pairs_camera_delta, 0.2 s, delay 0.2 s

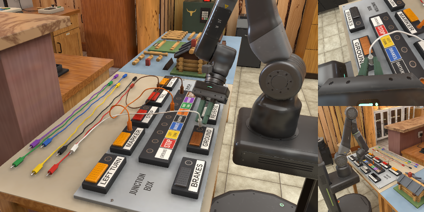R 138 44 917, -34 93 -13, -85 -25 47, 13. Base. Camera 532, 0 -89 -46

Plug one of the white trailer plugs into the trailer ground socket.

position x=-1 y=-3 z=-2 rotation rx=+0.4 ry=+0.1 rz=-0.2 grip=-13 | base forward=+0 left=+0 turn_left=+0.0
